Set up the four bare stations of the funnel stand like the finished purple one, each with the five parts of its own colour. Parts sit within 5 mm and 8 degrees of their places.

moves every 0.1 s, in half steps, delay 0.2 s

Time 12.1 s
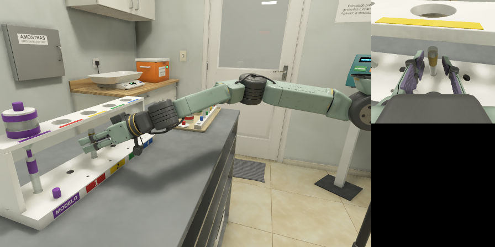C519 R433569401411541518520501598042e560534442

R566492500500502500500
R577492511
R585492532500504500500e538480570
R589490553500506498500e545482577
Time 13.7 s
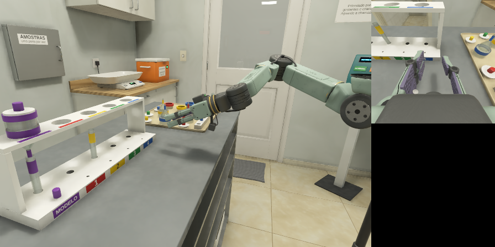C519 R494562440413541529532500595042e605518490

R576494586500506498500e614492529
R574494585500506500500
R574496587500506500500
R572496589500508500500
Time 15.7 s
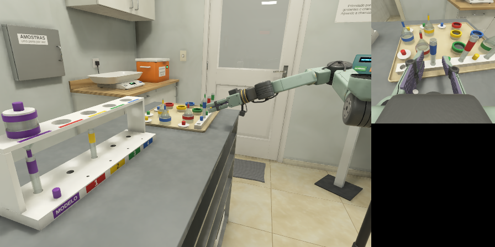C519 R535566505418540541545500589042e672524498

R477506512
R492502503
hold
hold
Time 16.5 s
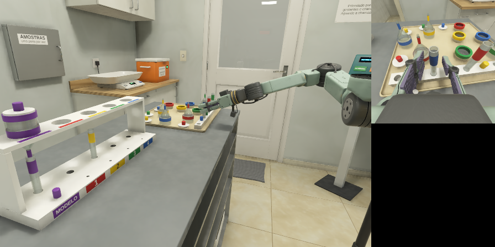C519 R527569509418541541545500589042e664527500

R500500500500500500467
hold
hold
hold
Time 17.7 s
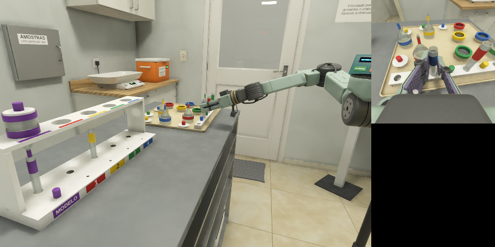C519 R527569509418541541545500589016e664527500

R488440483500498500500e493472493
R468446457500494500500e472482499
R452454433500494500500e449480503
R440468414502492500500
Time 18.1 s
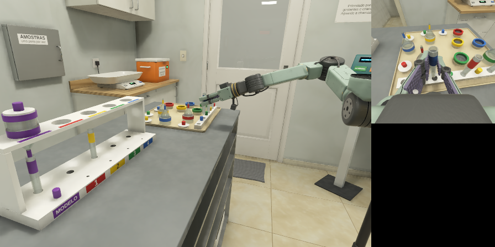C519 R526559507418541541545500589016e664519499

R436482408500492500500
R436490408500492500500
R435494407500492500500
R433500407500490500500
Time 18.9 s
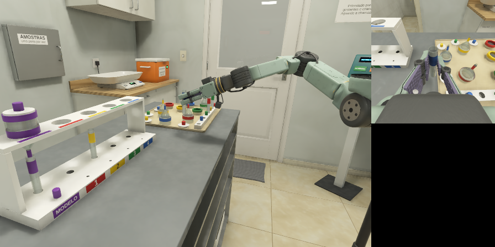C519 R500551472414541531534500594016e631515498

R419520422500490500500
R414524430500490500500
R412526437500492500500
R406528449500492500500
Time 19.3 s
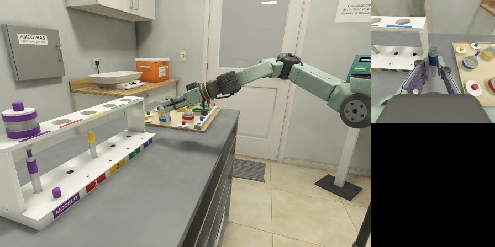C519 R484555454412541525528500596016e609518492

R403528461500492500500
R409522481
R418514498500496502500e450510459
R435506508
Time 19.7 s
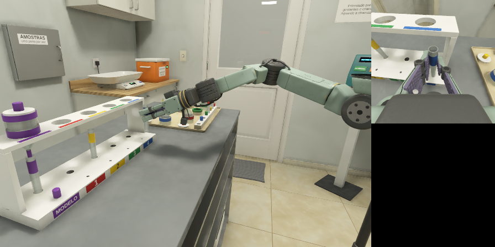C519 R464560443411541521523500597016e591523483

R453500512
R475500510
hold
hold
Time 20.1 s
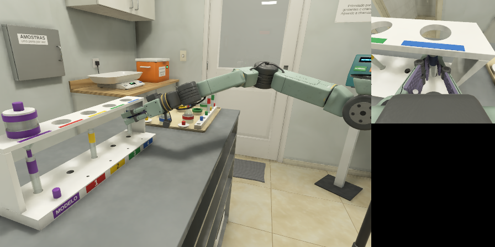C519 R450562443411541519521500598016e582525475

hold
hold
hold
hold
R500500502
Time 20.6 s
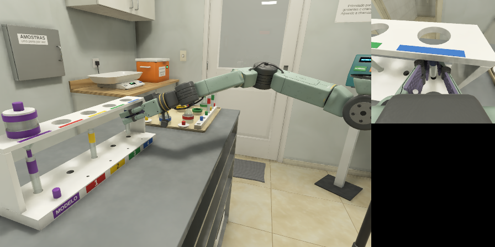C519 R449562444411541519521500598016e582526475

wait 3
R500502500500498498500
R500508502
R500518502
R500526500
R500526498
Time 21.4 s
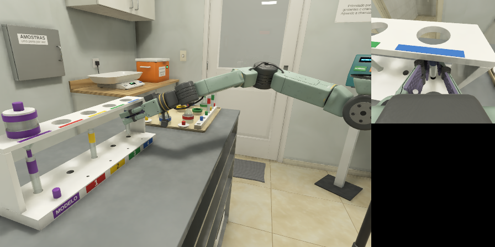C519 R449563444411541518520500598016e582526475

R500524500
R500514500
hold
hold
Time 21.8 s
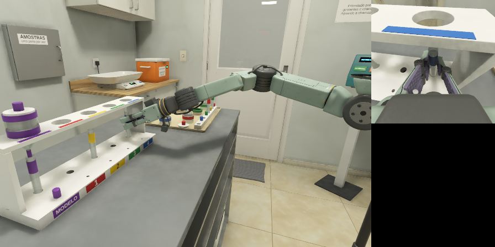C519 R449568444411541518520500598016e582529476

R500500500502500500526
hold
R500500500500500500500
R500500500
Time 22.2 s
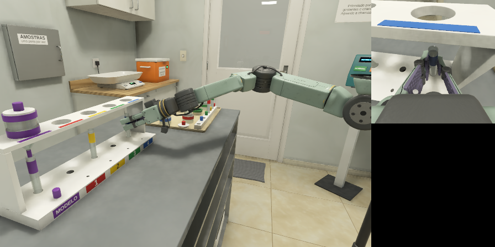C519 R449569444411541518520500598018e582529476

hold
hold
R504500498
R525498494
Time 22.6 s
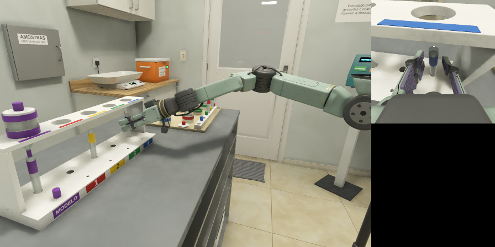C519 R449569444411541518520500598042e582529476

R547494490
R569492489
R586490486
R599490499500502500500
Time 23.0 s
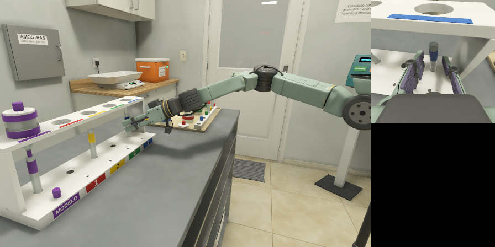C519 R455568443411541518520500598042e586527480

R602488522
R596486547500506500500
R592486565500508500500
R587486575500510500500
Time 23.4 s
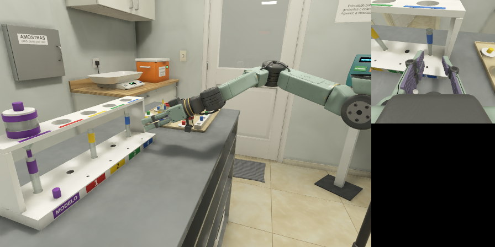C519 R473566443411541519521500598042e597524487

R585486580500510500500
R585486582500510498500
R584486584500510498500
R581486580500512500500
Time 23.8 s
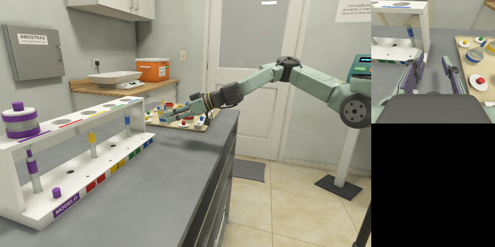C519 R491563457412540525527500596042e616520496

R583490582500512500500e605512518
R583490582500512500500e609530518
R582492584500512500500
R580492584500512500500
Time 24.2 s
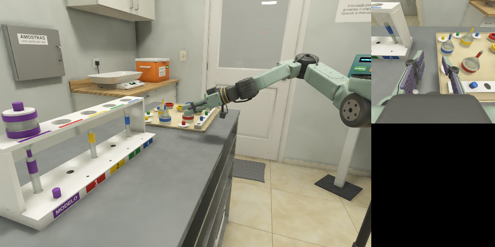C519 R509560474414541531534500594042e638518500

R580494584500510500500
R580498588500510500500
R576502590500512500500
R568508591500512500500
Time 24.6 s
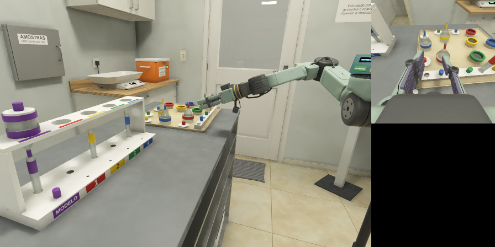C519 R526559491417541538541500591042e661520499

R561512596500510500500
R547518599500508500500
R533526598500510500500
R511528573500508500500
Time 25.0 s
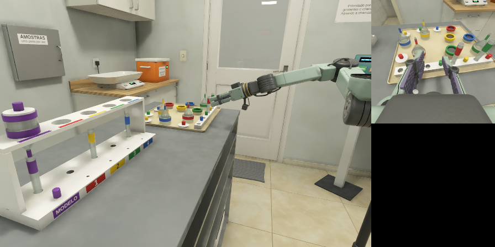C519 R541560511420541544548500588042e679521495

R495526548
R492514521500502500500
hold
hold
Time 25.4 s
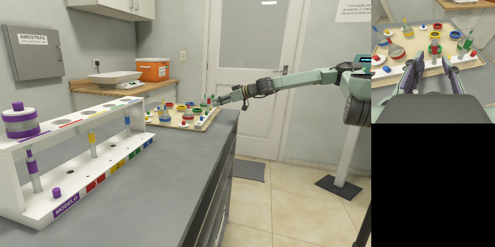C519 R544565527422541548552500585042e681525495

R498500498
R496502502
R479508510
R462512520
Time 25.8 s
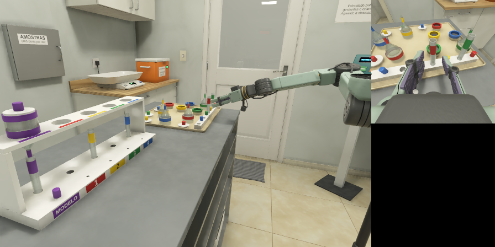C519 R544566527422541548553500585042e681526495

R455514526
R462512524
R479508514
hold
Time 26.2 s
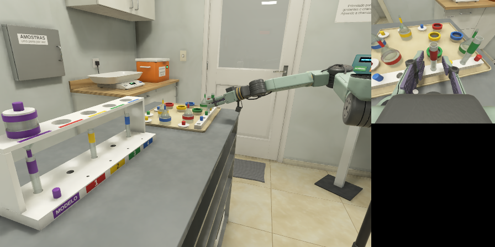C519 R537568531422541548553500585042e674528498

hold
hold
hold
R500500500500500500467
hold
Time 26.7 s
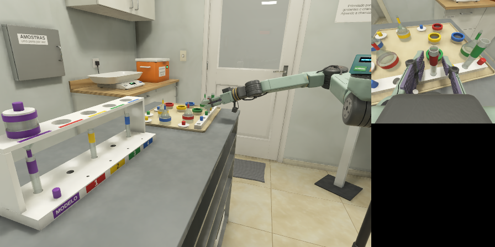C519 R535569533422541548553500585042e671529499

hold
hold
hold
hold
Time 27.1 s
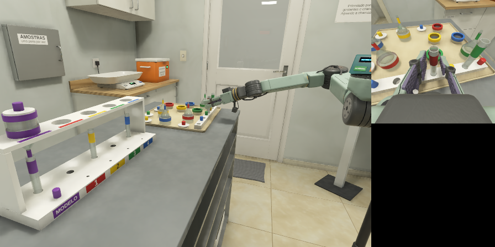C519 R535569533422541548553500585027e671529499

hold
hold
R500496500
R500478500
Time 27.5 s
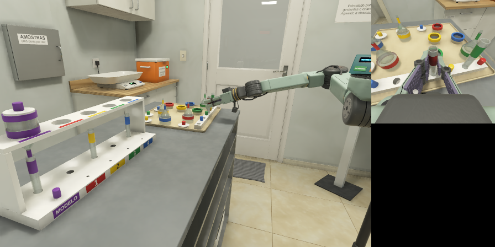C519 R535569533422541548553500585016e671529499

R500460498
R495448489
R486446475500498500500
R475444451500496500500e480470496
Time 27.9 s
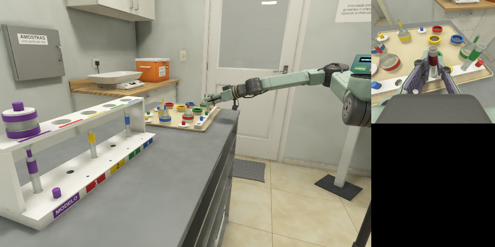C519 R535565533422541548553500585016e671525498

R464448430500496500500e474486504
R456452413500496500500e461488506
R454460409500496500500e453478504
R453464403500494500500e447492507
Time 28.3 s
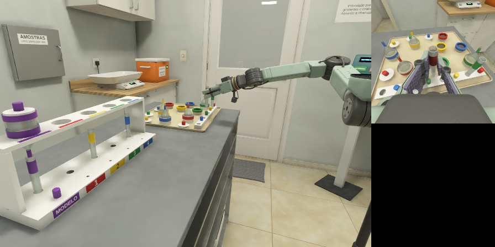C519 R530554523421541546551500586015e668519498

R453470403500494500500e441510512
R451474403500494500500e433504510
R449480401500494500500
R449484401500494500500
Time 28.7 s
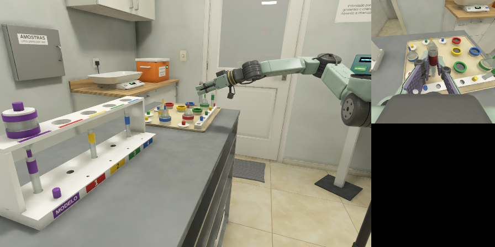C519 R520546504420541544548500588015e657517499

R449486399500492502500e418490494
R449490399500492502500e410516497
R449494399500494500500e404520495
R449498401500494500500e405506485
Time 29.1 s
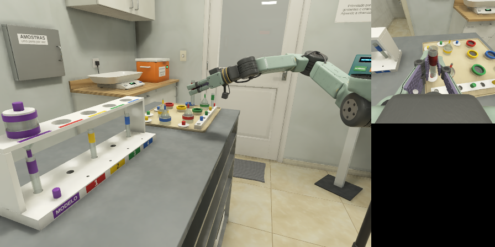C519 R510542483418541540544500590015e641514499

R449498403500494500500e410492475
R449502401500492500500e409492467
R449506401500494500500e409494463
R449510403500494500500
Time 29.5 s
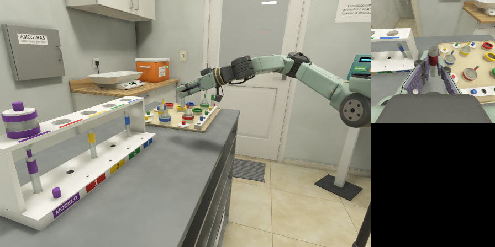C519 R499541462416541536540500592015e621516496

R449510405500492500500
R447512403500492500500
R445514402500494502500
R447518407500494500500
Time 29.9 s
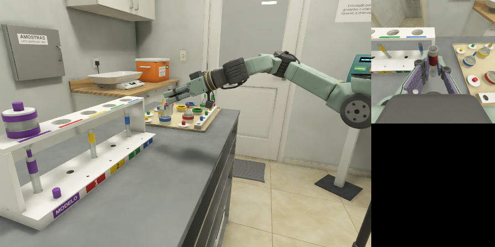C519 R488543442415541533536500593015e602515487

R445520406500492500500e424520438
R443520404500492500500
R443524406500494500500
R440526408500494502500
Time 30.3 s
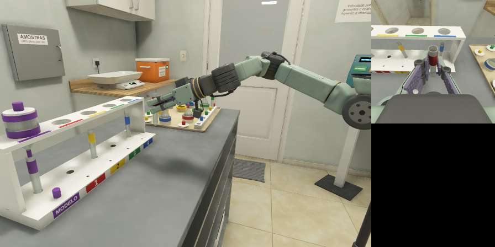C519 R476546421413541529531500595015e585517475

R440528412500494502500
R436528416500492500500e447518421
R434528417500492500500e452518417
R429528421500494500500
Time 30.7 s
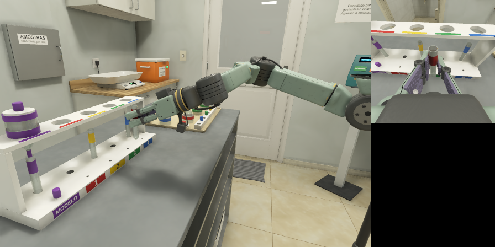C519 R464552402412540526528500596015e571521459

R425532425500494500500
R420532436500494500500
R415528448500494502500
R418518472498494502500
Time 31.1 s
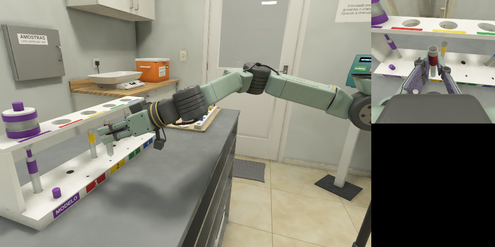C519 R449558385412541522524500597015e561526440

R422512493
R437504508
R453502512
R475500510
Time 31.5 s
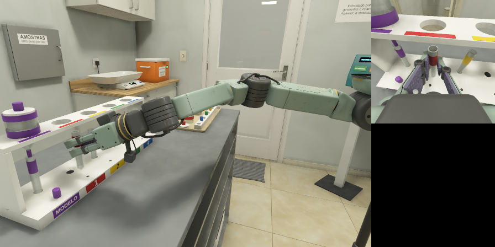C519 R431562377411541519521500598015e556533423

hold
hold
hold
R500504502
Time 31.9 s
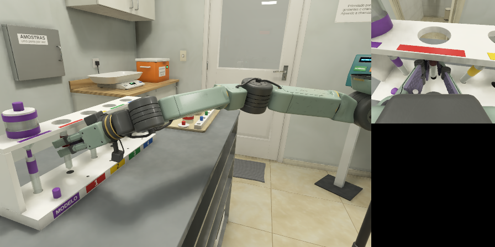C519 R425563379411541519521500598015e556535417

R498510502
R498520502502500500500
R500526502
R500526500
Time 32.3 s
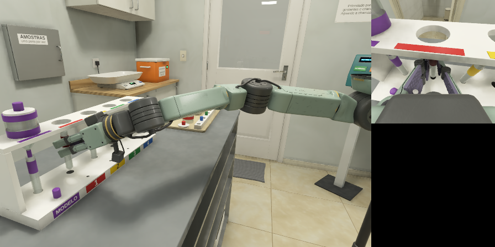C519 R425564379411541519521500598015e556536417

R500522500
R500514500
hold
hold
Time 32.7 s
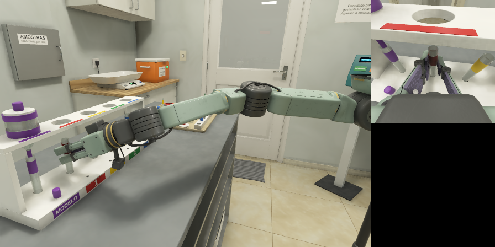C519 R425568379410540519521500598015e555538417

R500500502500500500526
hold
hold
hold
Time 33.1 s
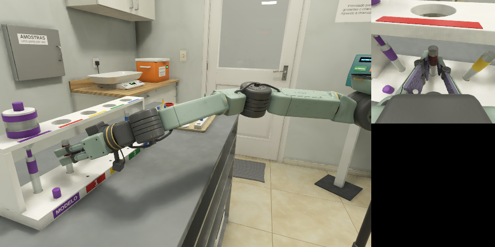C519 R425569379410540519520500598016e555539417

hold
hold
hold
R515498495
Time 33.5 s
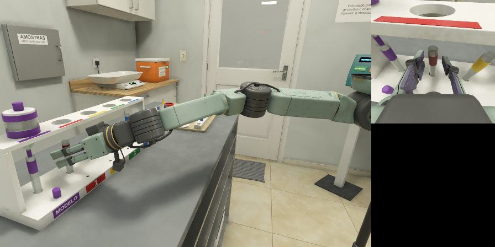C519 R425569379410540519520500598042e555539417

R537496491
R560494498
R575492513500502500500
R583490536500506500500e518476586
